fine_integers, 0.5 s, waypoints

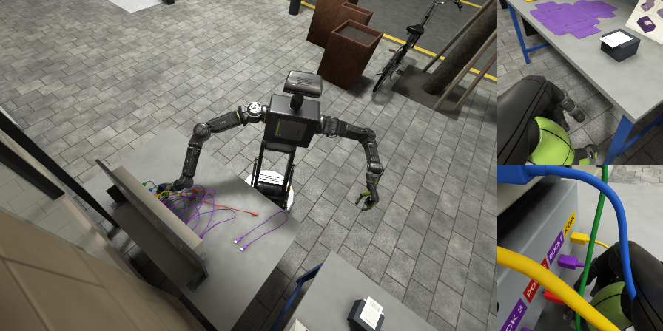R 525 -670 53, 53 -29 -79, -49 -87 -1, 12, tips 16 27 125, 15 64 125, 6 43 74, -10 40 66, -22 40 59. L 398 458 180, 40 -44 -81, -74 -67 0, 18, tips 15 -24 124, 15 -70 125, 7 -43 74, -10 -41 66, -21 -39 59. Base. Camera 1045 -154 1310, -57 -3 -82, -17 98 8
52458,-67033,5294,27398,-7296,9376,1160,1597,2725,12464,1545,6430,12542,618,4338,7409,-1004,4033,6577,-2193,3999,5866,39782,45843,17993,25312,-11207,8331,1781,1522,-2395,12427,1521,-7003,12537,655,-4349,7389,-967,-4066,6622,-2101,-3905,5938,0,0,0

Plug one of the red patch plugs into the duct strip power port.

52659,-66698,5880,27396,-7308,9360,200,1444,3460,12462,1545,5929,12541,573,4368,7351,-1010,3960,6543,-2094,3901,5958,39824,45845,17974,25339,-11162,8416,1753,1536,-2391,12424,1513,-7013,12534,651,-4347,7397,-970,-4068,6634,-2158,-3906,5949,-2,1,-1
